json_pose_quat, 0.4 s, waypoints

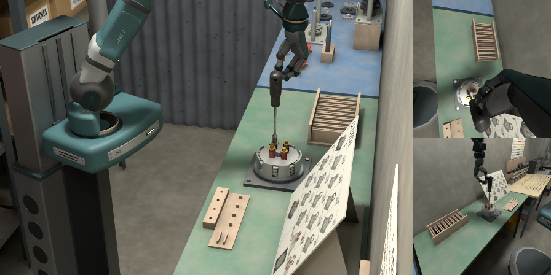R 425 327 296, -30 -53 -80, 39 69 -60, 0, tips 20 49 118, 23 57 125, 6 48 120. Base. Camera 1182 -1097 1041, -50 71 -50, 83 56 -2
{"arm": {"position": [0.425, 0.327, 0.296], "rotation": [0.081, -0.240, -0.917, 0.308], "gripper": 0.000, "thumb": [0.020, 0.049, 0.118], "index": [0.023, 0.057, 0.125], "middle": [0.006, 0.048, 0.120]}, "base": [0.000, 0.000, 0.000]}

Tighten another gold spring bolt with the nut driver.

{"arm": {"position": [0.426, 0.326, 0.296], "gripper": 0.051, "thumb": [0.015, 0.010, 0.124], "index": [0.024, 0.081, 0.126], "middle": [0.007, 0.083, 0.125]}}
